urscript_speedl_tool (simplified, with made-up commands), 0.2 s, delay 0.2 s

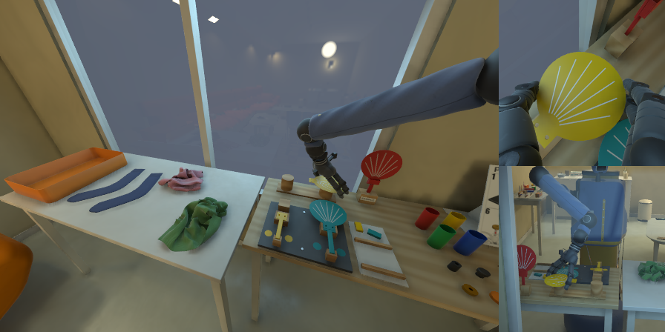R 400 496 677, 50 84 22, 41 -1 -91, 143, tips 0 -84 177, 15 82 179, -15 81 179. Camera 579, 0 50 87, 100 0 0

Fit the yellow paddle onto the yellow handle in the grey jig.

speedl(in_tool([-0.034, -0.004, -0.090, 0.09, 0.00, -0.13]), a=5)
rq_move(40)
set_thumb([0.000, 0.000, 0.000])
set_index([0.000, 0.000, 0.000])
set_middle([0.000, 0.000, 0.000])
